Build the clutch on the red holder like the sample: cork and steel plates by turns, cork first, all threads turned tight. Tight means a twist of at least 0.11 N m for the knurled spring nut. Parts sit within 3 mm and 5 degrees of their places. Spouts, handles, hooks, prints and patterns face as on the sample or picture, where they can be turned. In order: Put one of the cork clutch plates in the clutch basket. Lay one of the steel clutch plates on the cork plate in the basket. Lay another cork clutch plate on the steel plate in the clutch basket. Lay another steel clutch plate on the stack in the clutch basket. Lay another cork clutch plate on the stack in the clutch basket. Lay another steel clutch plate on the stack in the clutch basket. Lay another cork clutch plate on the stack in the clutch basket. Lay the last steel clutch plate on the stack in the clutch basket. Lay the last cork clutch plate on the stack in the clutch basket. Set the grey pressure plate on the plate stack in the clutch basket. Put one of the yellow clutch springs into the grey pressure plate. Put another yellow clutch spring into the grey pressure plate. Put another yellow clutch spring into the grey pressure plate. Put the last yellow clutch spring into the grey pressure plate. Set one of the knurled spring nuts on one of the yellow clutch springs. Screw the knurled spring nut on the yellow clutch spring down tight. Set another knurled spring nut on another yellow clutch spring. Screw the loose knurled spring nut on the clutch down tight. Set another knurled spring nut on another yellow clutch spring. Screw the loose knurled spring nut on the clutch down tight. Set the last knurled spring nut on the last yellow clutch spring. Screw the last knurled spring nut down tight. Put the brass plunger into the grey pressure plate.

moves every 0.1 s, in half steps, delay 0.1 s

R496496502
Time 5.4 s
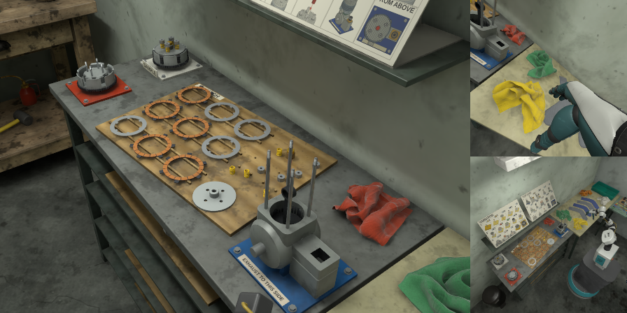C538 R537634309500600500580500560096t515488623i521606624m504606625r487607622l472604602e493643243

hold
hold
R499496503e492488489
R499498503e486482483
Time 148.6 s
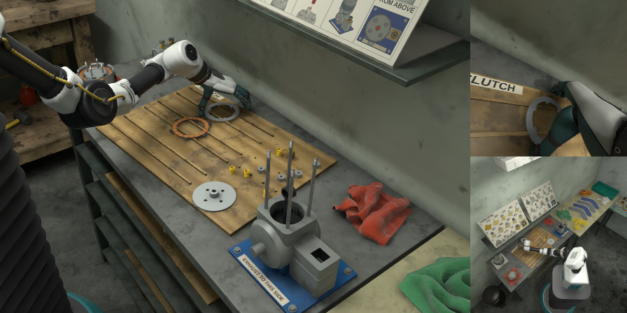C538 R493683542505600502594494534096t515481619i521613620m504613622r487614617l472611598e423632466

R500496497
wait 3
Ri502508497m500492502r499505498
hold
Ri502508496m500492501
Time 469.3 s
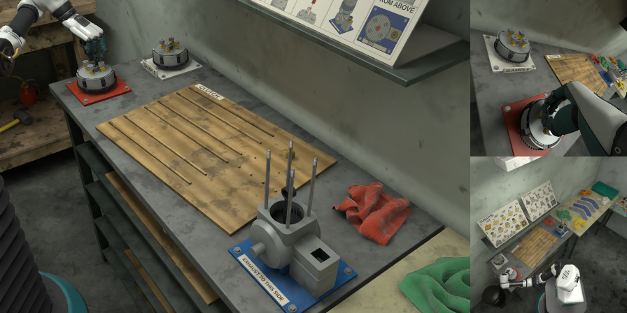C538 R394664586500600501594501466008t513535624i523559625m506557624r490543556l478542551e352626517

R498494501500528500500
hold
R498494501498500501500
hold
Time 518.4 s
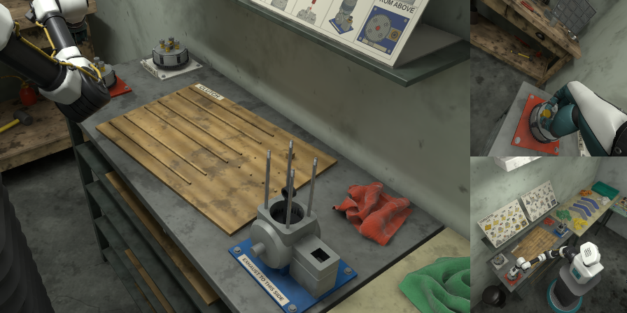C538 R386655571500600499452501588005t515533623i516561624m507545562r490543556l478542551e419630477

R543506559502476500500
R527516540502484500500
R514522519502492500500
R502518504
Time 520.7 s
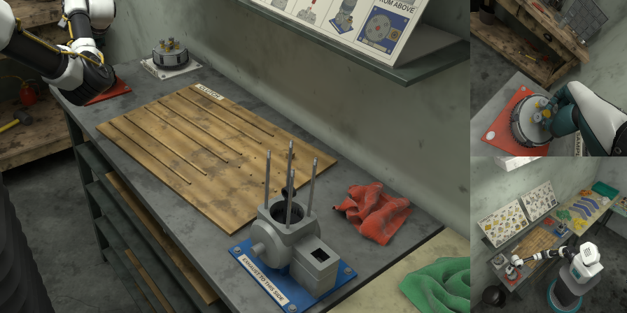C538 R393665580500600500441500581005t515533623i516561624m507545562r490543556l478542551e417626483

hold
hold
R498496498t501505499i501496499
Rt499500500i500499500
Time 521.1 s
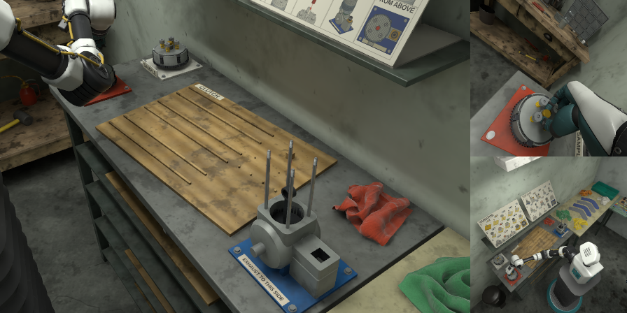C538 R394666580500600500441500581005t515533623i516561624m507545562r490543556l478542551e417626483

Rt500498500i500502500
Rt500498500i500502500
hold
Rt500499500i500501500
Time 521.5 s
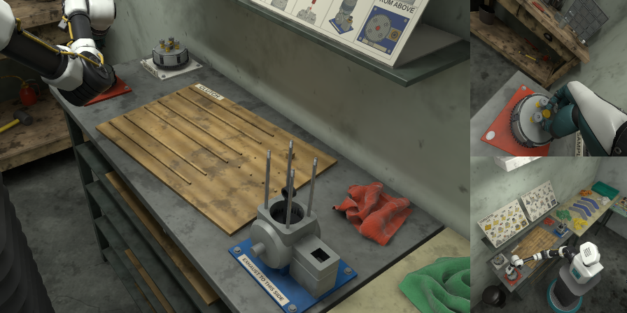C538 R394666580500600500441500581009t515530624i516564625m507545562r490543556l478542551e417626483

Rt500498500m500499503r500499502l500499501
Rt500497500i500502500m500498507r500497503l501497503
Ri500502501m500498507r500498506l500498505
Rt500498501i500502501m500500503r500499504
R500488496m500500502r500500503l500500502
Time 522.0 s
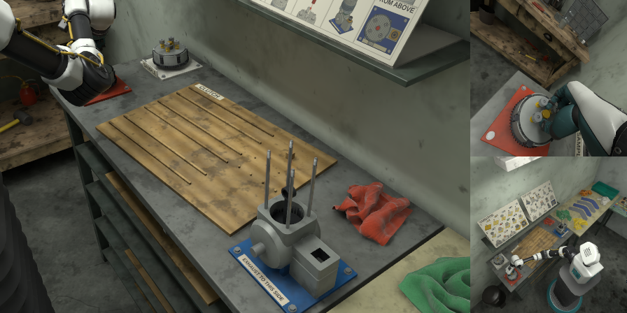C538 R394666580500600500441500581011t515528624i516566625m507543568r490540559l479539554e417626483

R500472496i499501500m500499503r500500502l501500502
R498462498m500500502r500500502
R498462498m499500502r500500502
R498472498m499500502r500500502l500500502
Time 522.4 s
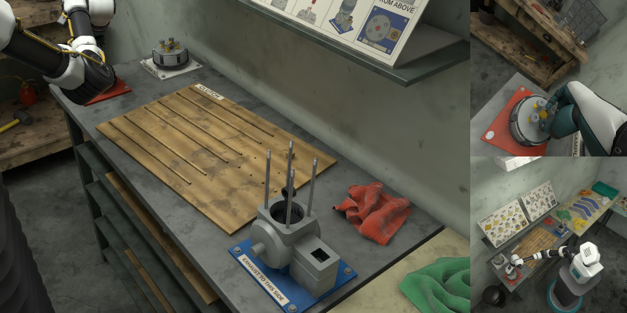C538 R394662580500600500441500581013t515527625i515567626m507542571r490540563l479539557e418625483

Rm500500502r500500502
Rm500501502r500500502l500500502
hold
hold
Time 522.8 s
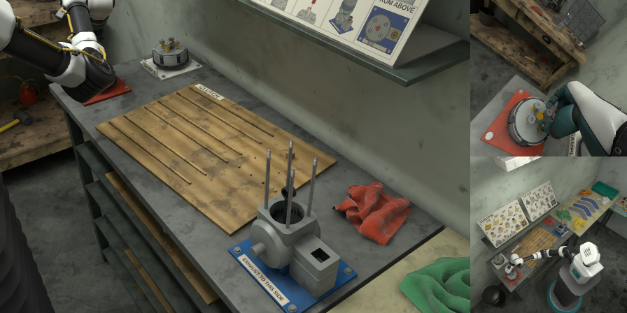C538 R394659580500600500441500581013t515527625i515568626m506543573r490540565l478539559e419624484

R489480487t500489500i500510500m500501501
R480462477t500488500i500511500
R474450474i500510500
R472450474
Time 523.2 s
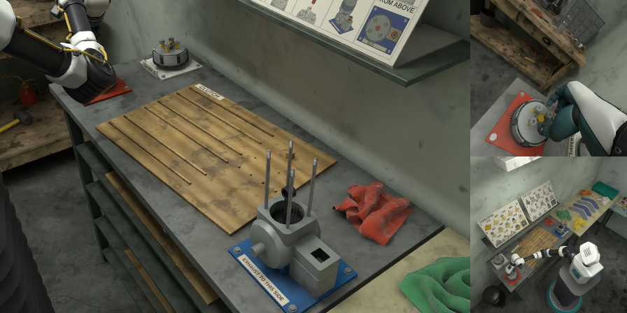C538 R391654578500600500441500581028t515518625i515577626m506544574r490540566l478539559e420625483

R478460478
R485474483t500499500
R491486493
hold
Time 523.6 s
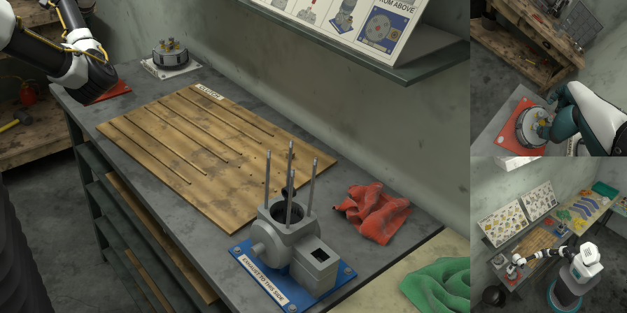C538 R387648574500600500441500581032t515515625i515579626m506544574r490540566l478539559e421625482

hold
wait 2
R500496496
hold
hold
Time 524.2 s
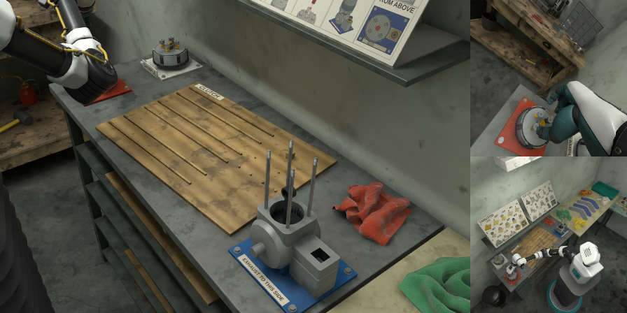C538 R387647574500600500441500581032t515514625i515579626m506544574r490540566l478539559e421625483

hold
hold
hold
hold
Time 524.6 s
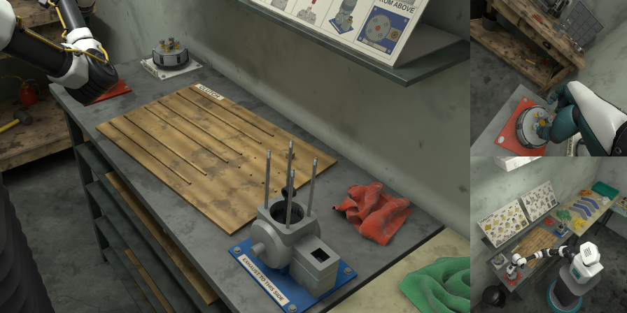C538 R387647574500600500441500581032t515514625i515579626m506544574r490540566l478539559e421624482

R498496498
hold
hold
hold
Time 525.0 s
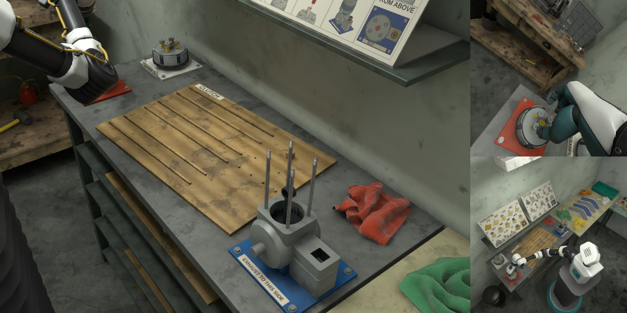C538 R387647574500600500441500581032t515514625i515579626m506544574r490540566l478539559e421624482

done
